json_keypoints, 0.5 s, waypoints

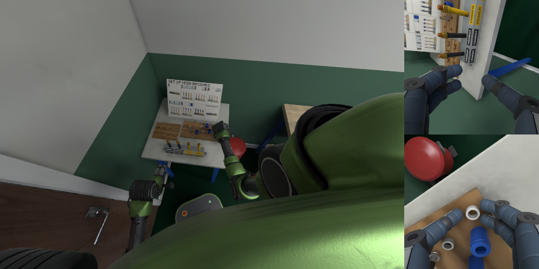R 491 -345 29, 0 0 -100, -54 84 0, 22, tips 0 -20 145, 12 19 146, -12 18 147. L 350 92 194, 67 -33 -66, -60 29 -75, 26, tips 0 22 145, 12 -21 147, -12 -21 147. Base. Head -22 60. Camera 93 -26 924, 46 -19 -86, -38 -92 0
{"right": {"points": [490.7, -345.5, 148.9, 502.2, -362.5, 28.9, 479.6, -327.5, 29.0], "thumb": [0.0, -20.1, 145.5], "index": [11.5, 19.0, 146.3], "middle": [-11.5, 18.3, 146.6]}, "left": {"points": [269.0, 131.7, 273.2, 335.9, 99.1, 176.4, 363.3, 85.8, 210.6], "thumb": [0.0, 22.0, 145.2], "index": [11.5, -20.8, 146.6], "middle": [-11.5, -20.8, 146.6]}, "base": [0.0, 0.0, 0.000], "head": [-0.392, 1.044]}

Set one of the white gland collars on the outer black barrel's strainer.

{"right": {"points": [490.7, -345.6, 148.1, 498.2, -356.6, 28.0, 483.3, -333.4, 28.1], "thumb": [0.0, -13.4, 145.5], "index": [11.5, 11.5, 146.4], "middle": [-11.5, 11.4, 146.7]}, "left": {"points": [268.8, 131.4, 273.3, 335.8, 98.8, 176.4, 363.2, 85.5, 210.8], "thumb": [0.0, 22.3, 145.3], "index": [11.5, -20.8, 147.0], "middle": [-11.5, -20.8, 147.0]}, "base": [0.2, 0.5, 0.000], "head": [-0.389, 1.042]}
